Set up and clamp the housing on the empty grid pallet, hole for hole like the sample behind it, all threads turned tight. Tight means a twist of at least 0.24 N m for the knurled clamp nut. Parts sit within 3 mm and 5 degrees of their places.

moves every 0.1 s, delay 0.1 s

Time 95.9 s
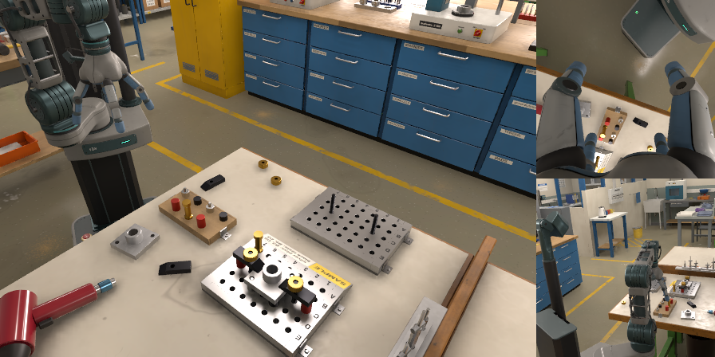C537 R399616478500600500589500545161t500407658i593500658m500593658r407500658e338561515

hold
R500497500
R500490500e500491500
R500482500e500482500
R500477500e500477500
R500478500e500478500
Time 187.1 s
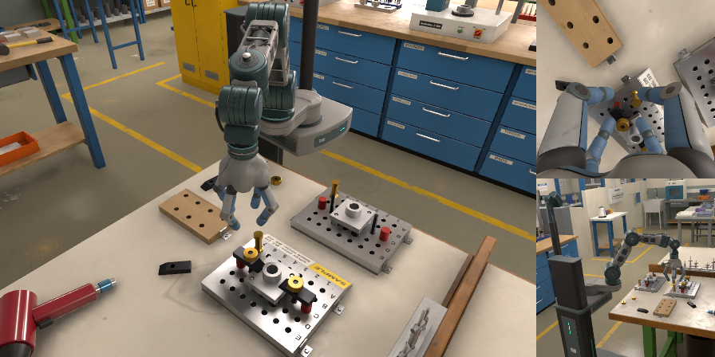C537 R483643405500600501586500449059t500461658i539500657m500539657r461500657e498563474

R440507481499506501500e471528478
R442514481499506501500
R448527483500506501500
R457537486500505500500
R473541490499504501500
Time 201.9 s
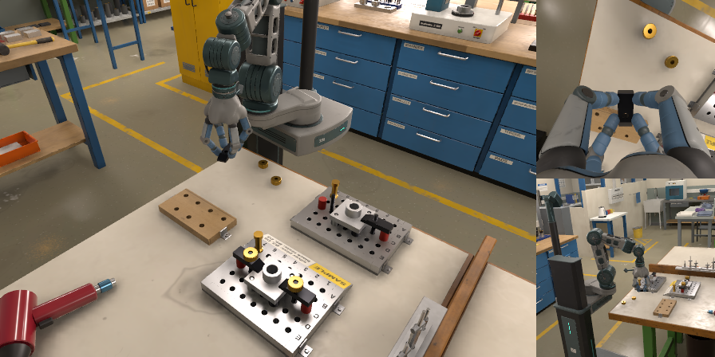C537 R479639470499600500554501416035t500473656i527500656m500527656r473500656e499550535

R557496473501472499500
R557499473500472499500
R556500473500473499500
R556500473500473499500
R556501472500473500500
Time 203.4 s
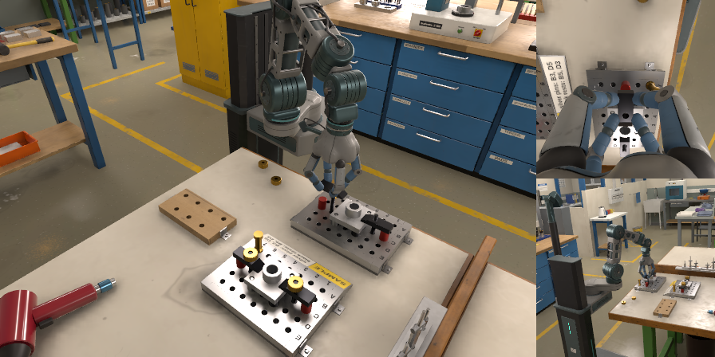C537 R541649441499600501599501511035t500473656i527500656m500527656r473500656e516550499

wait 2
Rt500518492i469501483r531501483
Ri469501483m500469482r531501483
Ri469501483r531501483
Ri470501483r531501483
Ri470501483r531501483
Ri469501483r531501483
R500500500i469501483r531501483
R501501500i469501483r531501483
R501502500i469501483r531501483
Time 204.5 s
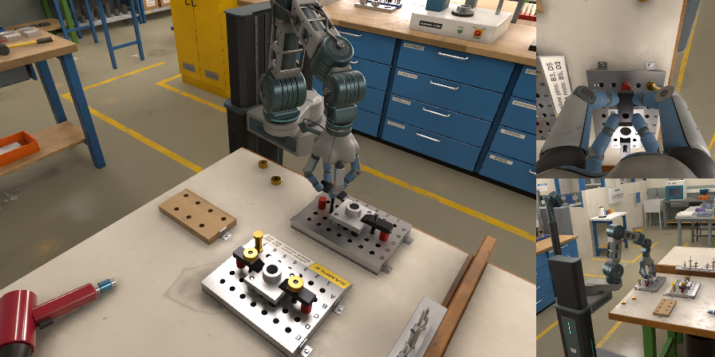C537 R541649441499600500599501511035t500473656i527500656m500527656r473500656e516550499

R500503500500499500500i469502483r531502483
R500504500i469502483r531502483
R500505500i469502483r531502483
R500505500i469502483r531502483
R500504500i469502483r531502483
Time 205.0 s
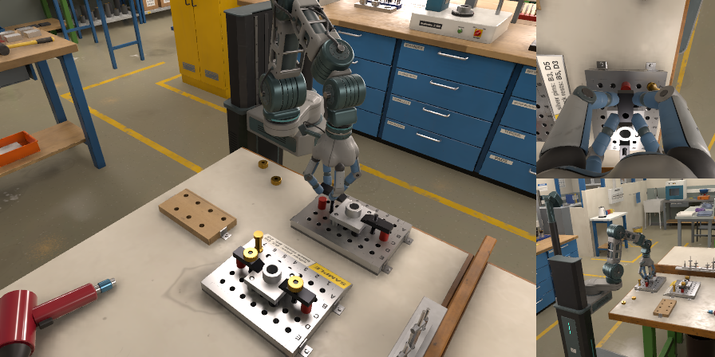C537 R541651440499600500599501511035t500473656i527500656m500527656r473500656e517551498

R500504500i469502483r531502483
R500504500i469502483r531502483
R500505500i469502483r531502483
R500505501i469502483r531502483
R500504501i469502483r531502483
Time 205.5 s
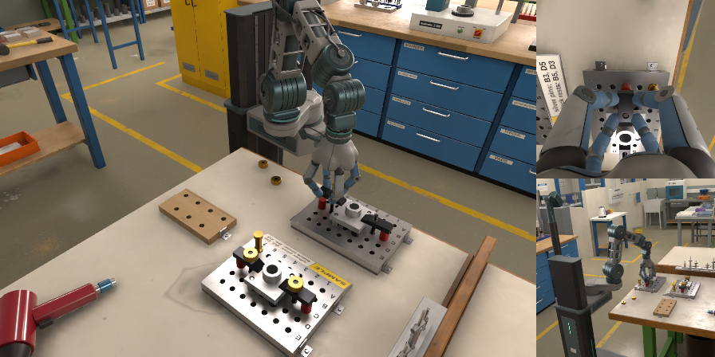C537 R541654440499600500599501511035t500473656i527500656m500527656r473500656e517551497

R500504500i469502483r531502483
R500504500i469502483r531502483
R500505500i469502483r531502482
R500504500i469502482r531502482
R500504500i469502482r531502482
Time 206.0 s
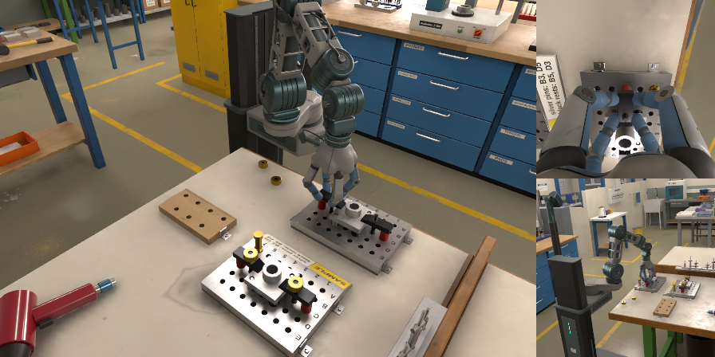C537 R541657441499600501599501511035t500473656i527500656m500527656r473500656e518551495

R500503500i469502482r531502482
Ri469502482r531502482
Ri469502483m499469482r531502483
Ri469502483m499469482r531502483
Ri469502483m499469482r531502483
R500501500t500509497i484501493m500483493r516501493
R500500500t500499500i500500499m500501500r500500499
Rt500498500i502500500m500502500r498500500
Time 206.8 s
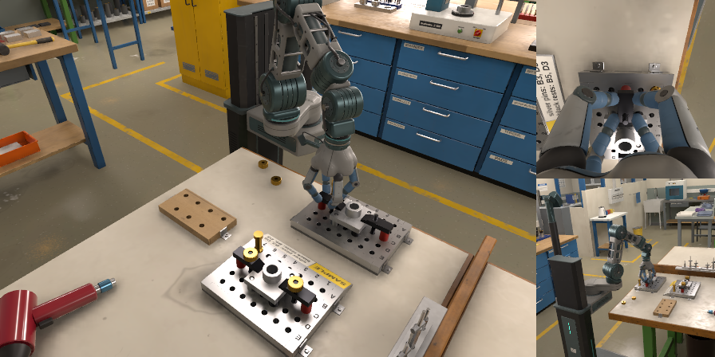C537 R541658441499600500599501511038t500471657i529500656m500528657r471500656e518551495

R500499500t500496500i504500500m500504500r496500500
R500498500t500493500i507500500m500507500r493500500
R500498500t500492500i508500500m500508500r492500500
R500493500t500494501i506500501r494500501
R500485500t500498501i503500501r497500501
R496478505500499500500m500501501
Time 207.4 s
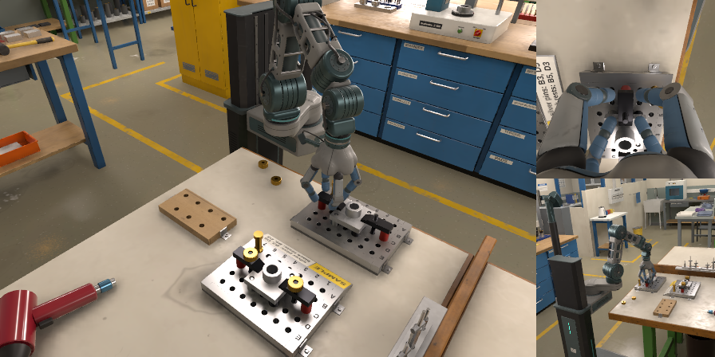C537 R541655441499600500599501511056t500462657i537500657m500537657r463500657e517551497

R489475513500495500500
R479478524500491500500
R470484535500488500500e469497542
R464492541500485500500
R461497544500482499500
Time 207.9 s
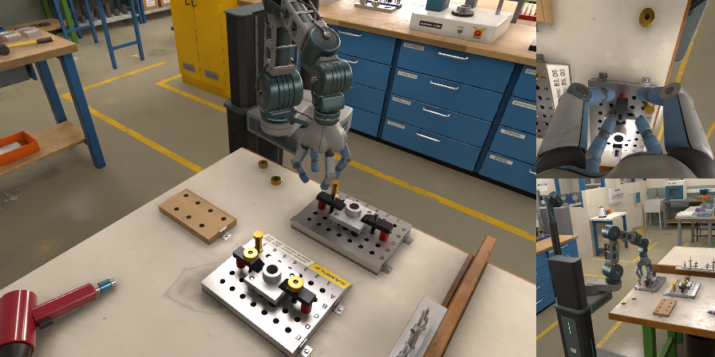C537 R531645452499600499597501526056t500463657i538500657m500538658r462500657e505549516

R463503543501481499500
R463509542501480500500e473503540
R466520538501481501500e476501529
R471531533501483500500e484498515
R481536523501486500500e492496500
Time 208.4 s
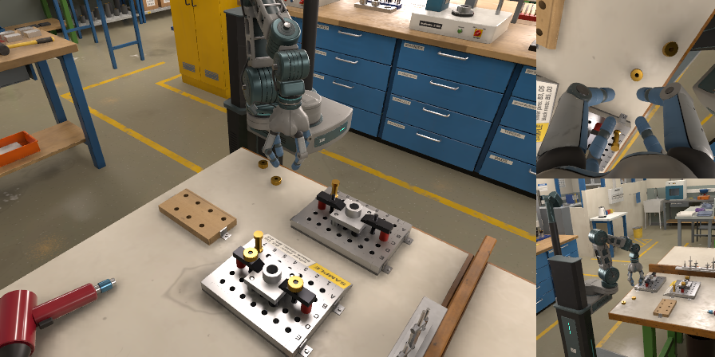C537 R511651474500600499582501557056t500463657i538500657m500538658r462500657e492550534

R490535512500490500500e499497488
R495528505500494500500e502499484
R499518501500497500500
R500510501
hold
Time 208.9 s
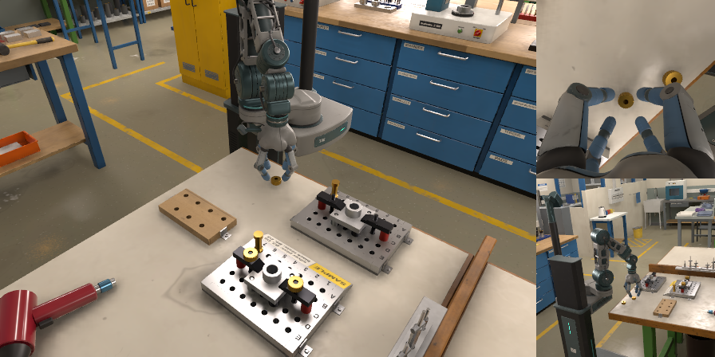C537 R507665479500600500573500568056t500463658i538500657m500538658r462500657e492550528

hold
hold
hold
R500508500t500505500i495500500m500494500r505500500
R501515500
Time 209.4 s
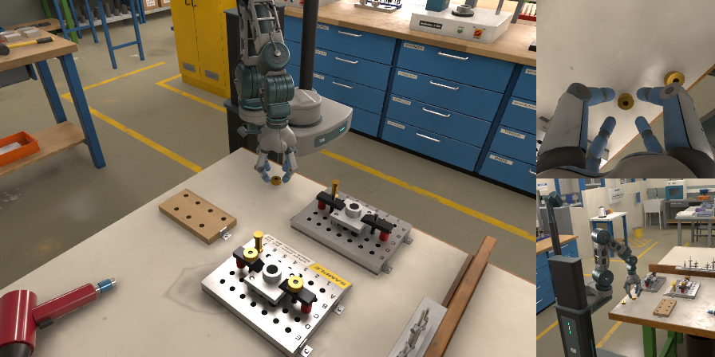C537 R507666479500600500573500568056t500463658i538500657m500538658r462500657e493550527

R501515499t500505500i495500500m500494500r505500500
R501510499t500501500i499500500m500498500r501500500
R500505500t500505498i493500497m500492497r508500497e499503498
Rt500501500i498500500m500499500r502500500
Rt500504499i494500498m500493498r506500498
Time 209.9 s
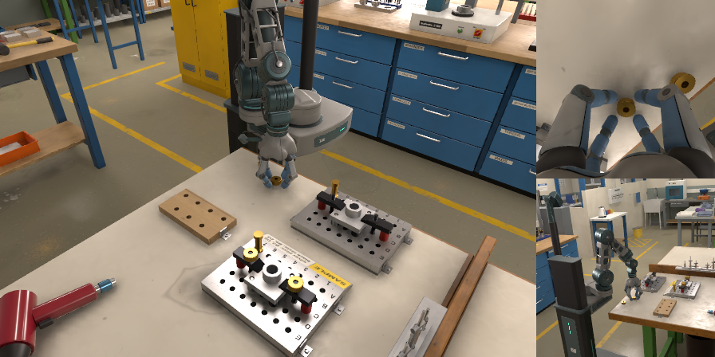C537 R508672479500600500573500568040t500470657i531500656m500529657r470500656e494551522

Rt500507498i490500497m500489496r510500497
Rt500499501i501500501m500502501r499500501
hold
Ri506500503m500509503
Rt500504500i498500501m500498501r502500501
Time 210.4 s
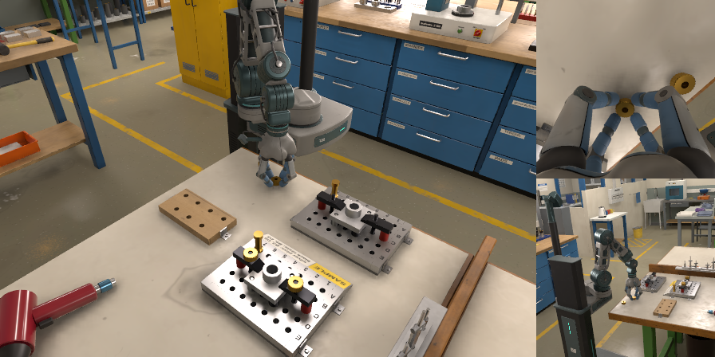C537 R508672479500600500573500568039t500470657i529500657m500528657r472500657e494551523

hold
Rt500506500i495500500
Rt500505500i495500500m500494500r505500500
Rt500504500i495500500r505500500
Rt500504498i494500497m500494497r506500497
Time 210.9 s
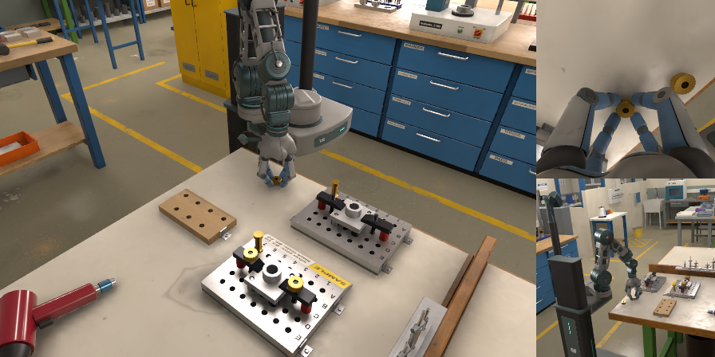C537 R508672479500600500573500568029t500476658i525500658m500524658r476500657e494551523

Rt500511494i483500491m500482490r516500491
Rt500517491i475500486m500474485r525500486
R500494500500499500500t500515492i477500488m500476487r522500488
R500484500500497500500t500517491i475500486m500474485r525500486
R502470498500495500500i473500485m500472484
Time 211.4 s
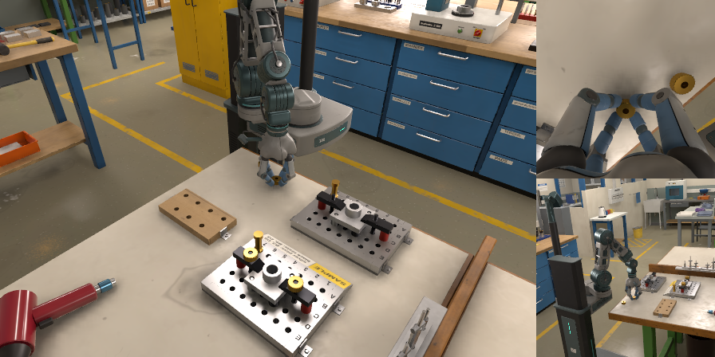C537 R508670479500600500572500569025t500478656i522500656m500522657r478500656e493550525

R505456495500493500500t500518491i473500484m500471483r527500485
R510449490500491500500t500518490i472500483r527500484
R517448483500489500500
R525455474501488500500
R532464467501488501500m500470482
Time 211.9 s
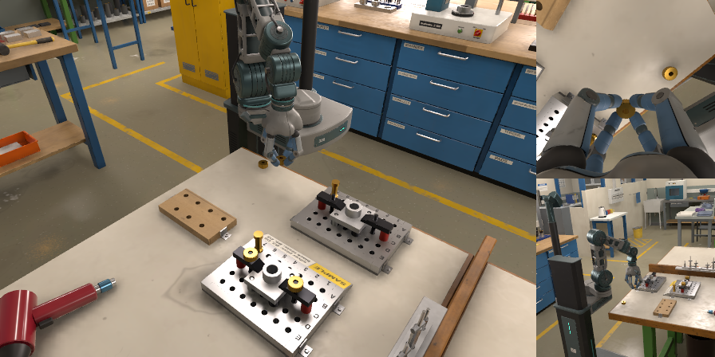C537 R513646473500600499561501579025t500479656i522500656m500522657r478500656e490549533

R538476461501488501500t500519490i471500482m500470481r528500483
R541487458500489500500
R543495457500489500500e525507454
R543499457500488500500
R542501458499488499500
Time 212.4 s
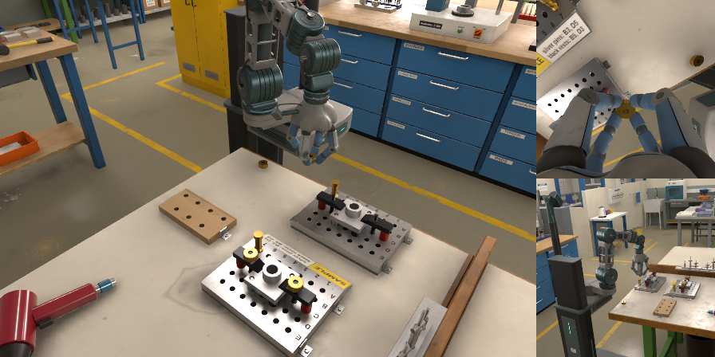C537 R534637452499600501543500590025t500479656i522500656m500522656r478500656e503552510

R543501456499488499500
R542502456499489500500
R542503457499489500500
R541507459499489500500
R538512462499490500500
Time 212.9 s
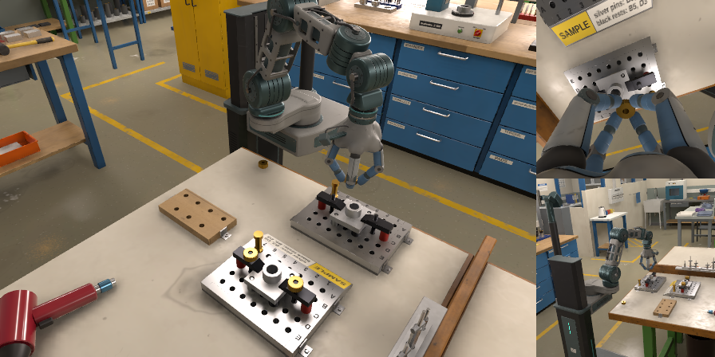C537 R556638430500600501522500597025t500479656i522500656m500522656r478500656e521559487

R528517471499492500500e524520472
R515520483499494499500
R505519494499496499500m500469481r529500483
R501514499
R500509500
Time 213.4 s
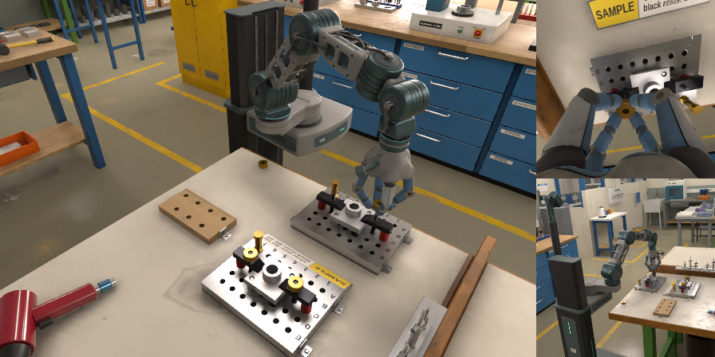C537 R567647419500600500510500599025t500479656i522500656m500522657r478500656e529566478

hold
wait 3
R500500500
hold
hold
hold
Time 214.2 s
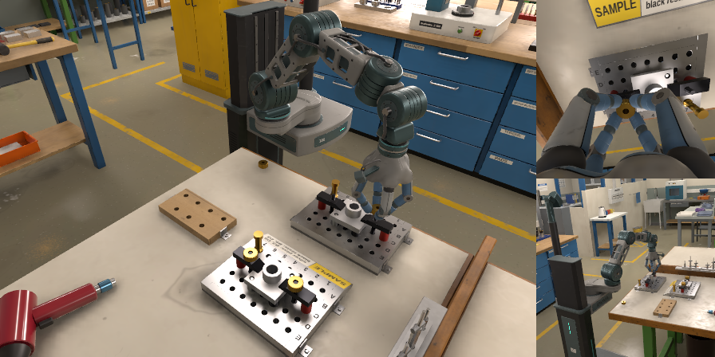C537 R566649419500600500511500599025t500479656i522500656m500522657r478500656e528566478

hold
R500501500
R500502500
R500503500
R500503500
R500504500
R500504500
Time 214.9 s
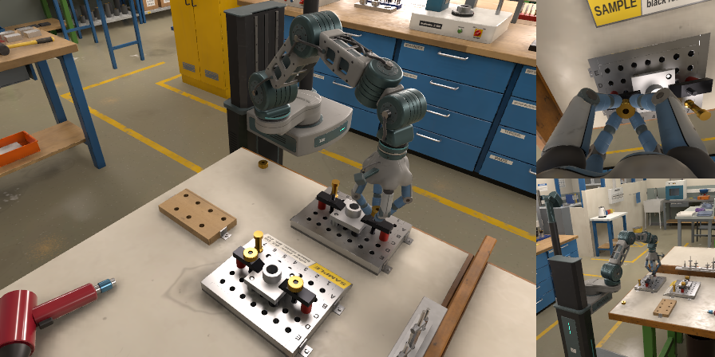C537 R566651419500600500511500599025t500479656i522500656m500522657r478500656e529566478

R500504500
R500504500
R500504500
R500503500
R500502500
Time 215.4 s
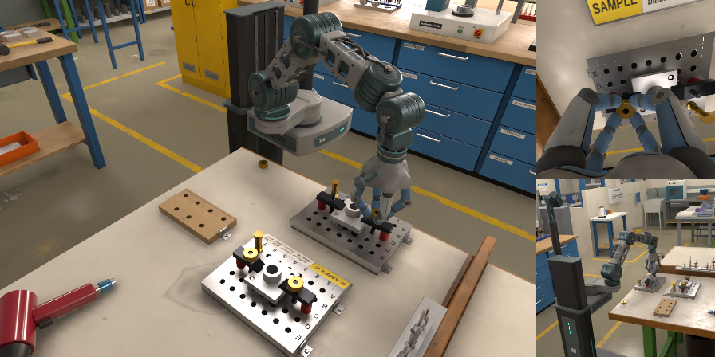C537 R566653419500600500510500599025t500479656i522500656m500522656r478500656e529567477

hold
hold
R500501500500525500500t500517492i473500484m500471482r527500485
R500501500500549500500t500516492i474500485m500472483r525500485
R500501500500560500500t500515493i475500486m500473485r524500487
R500501501500561500500t500514493i477500487m500475485r523500487e500501500
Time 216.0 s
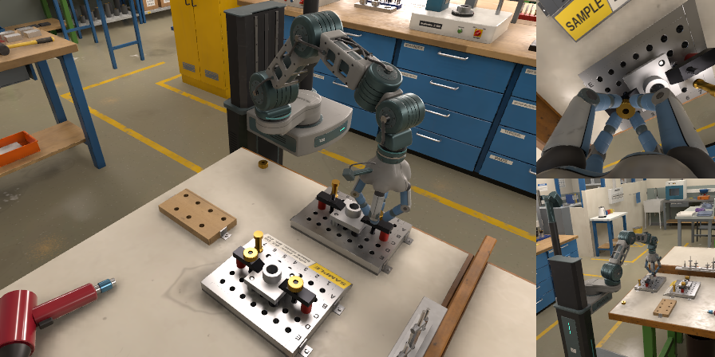C537 R566653419500600500562500578025t500478656i522500656m500522656r478500656e529566477

R500501501500561500500m500475486r522500488
R500501501500560500500t500514494i478500488m500476487
R500501500500560500500r521500489
R500501500501560500500t500513494
R500501500501561500500i479500489m500477487
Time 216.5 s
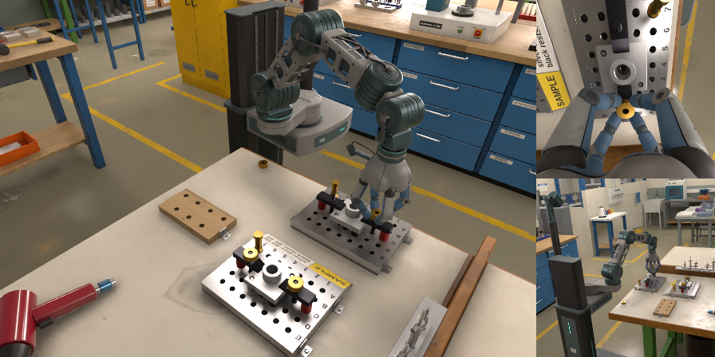C537 R566653419500600500598500479025t500478656i522500656m500522656r478500656e530565477

R500501500500561500500r520500489e500500500
R500501501500560500500
R500501501500560500500
R500501500500561500500
R500501500500561500500
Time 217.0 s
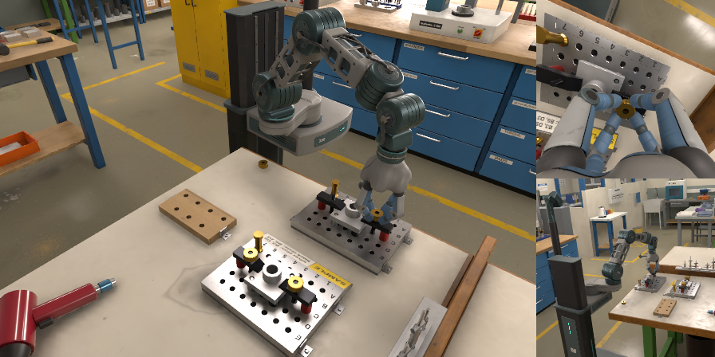C537 R566653419500600500524500403025t500478656i522500656m500522656r478500656e530564477

R500501500500560500500e500500500
R500501500500560500500
R500501500500561500500
R500501500500561500500
R500501500500560500500
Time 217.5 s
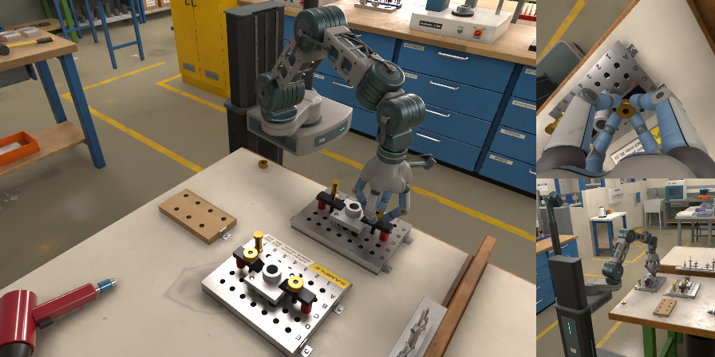C537 R566653419500600500424500436025t500478656i522500656m500522656r478500656e531563477

R500501500499560500500e501499501
R500501500499561500500
R500501500500561500500
R500501500500561500500
R500501500500556500500
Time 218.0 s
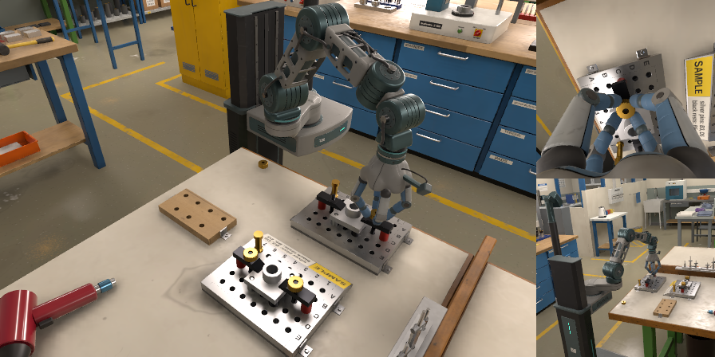C537 R566653419500600500408500540025t500478656i522500656m500522656r478500656e532561477

R500501500500536500500
hold
R500501500500502500500
hold
hold
R500500500500500500500
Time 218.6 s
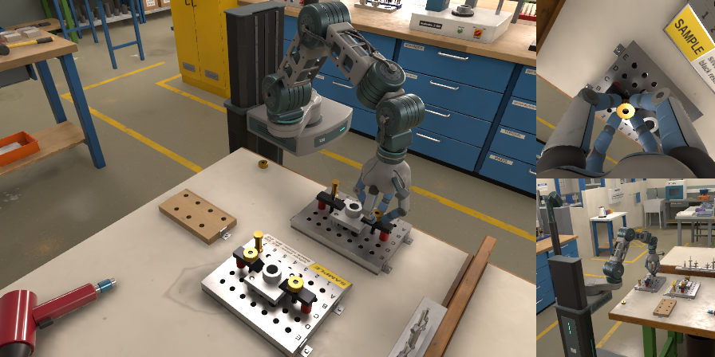C537 R566653419500600500426500567025t500478656i522500656m500522656r478500656e533561477

Ri480499489m500478488r520499490
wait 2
R500500500500497500500t500511495i482499491m500481490r517499492
R500500500500493500500t500504498i492500497m500492496r507500497
R500500500500484500500t500499500i501500500m500501500r499500500
R500499500500473500500t500497500i503500500m500503500r497500500
R500498500500459500500t500496500i505500500m500504500r496500500
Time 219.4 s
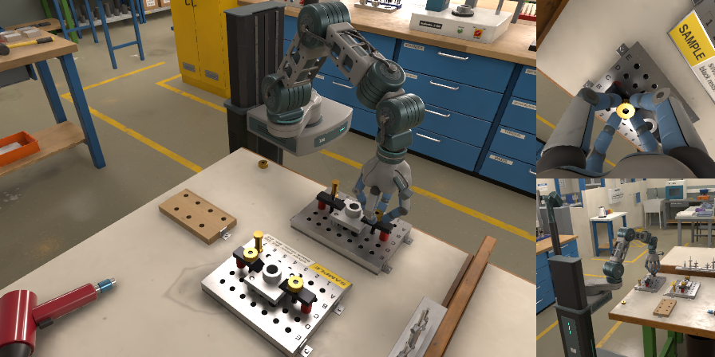C537 R566653419500600500416500554028t500477657i524500657m500524657r477500656e533561477

R500497500500447500500t500496500m500504500r496500500
R500498500500440500500
R500499500500439500500t500497500i502500500m500503500r498500500
R500500500500439500500i502500500r498500500e496504500
R500500500500439500500t500498501i502500501m500502501r498500501
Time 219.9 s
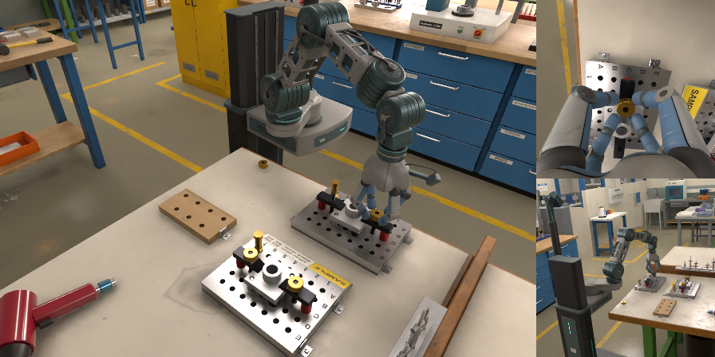C537 R566652419500600500409500458038t500471657i528500657m500528657r472500657e532562478

R499500500500439500500r498500501
R500500500500439500500
R500500500500439500500i501500500
R500500500500439500500r499500500e497505500
R500500500500439500500
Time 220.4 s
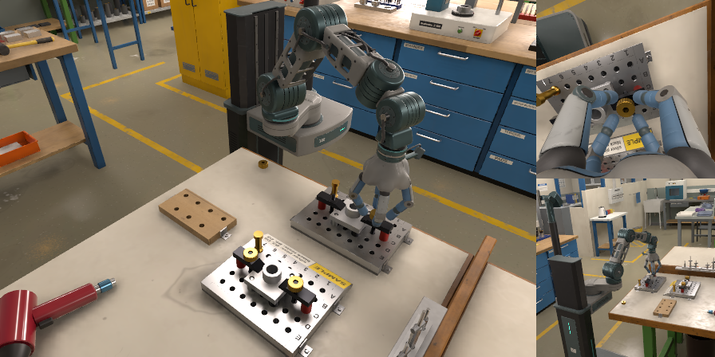C537 R566652419500600500499500400041t500470658i530500658m500530658r470500657e530563478

R500500500500439500500
R501499500500439500500
R501500500500440500500
R500500500500440500500
R499500500500439501500e498505500
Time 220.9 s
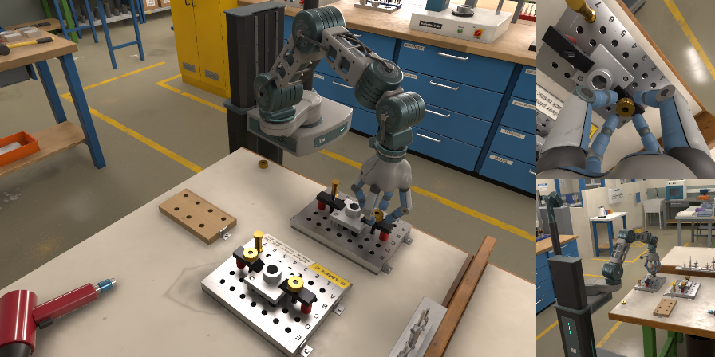C537 R566652419501600500589500455041t500470658i531500657m500530658r470500657e530564477

R500500501500439501500
R500500501500439500500
R501501500500439500500
R500501500500439500500
R500501500500439500500
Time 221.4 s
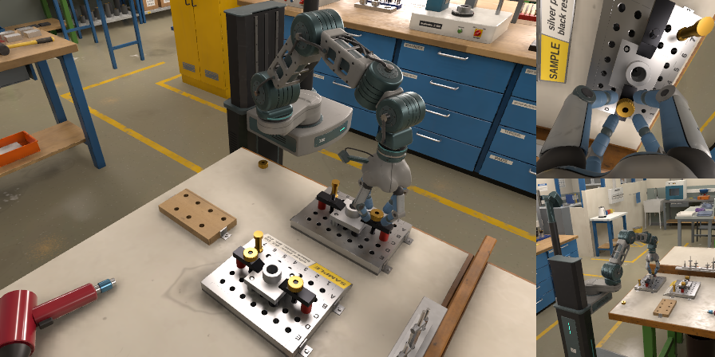C537 R566652420500600500579500561041t500470658i531500657m500530658r470500657e529565477

R500501500500439500500e498504501
R500502500500440500500
R499501500500444500500
R500500500500464500500
R500500500500486500500
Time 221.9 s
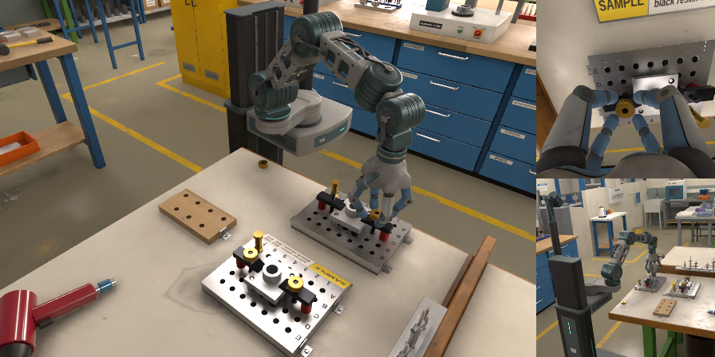C537 R566653419500600500486500599041t500470658i531500657m500530658r470500657e529567477

hold
hold
R500500500500502500500t500505500i495500500m500494500r505500500
R500500500500504499500
R501500500499507499500t500506500m500494500r505500500
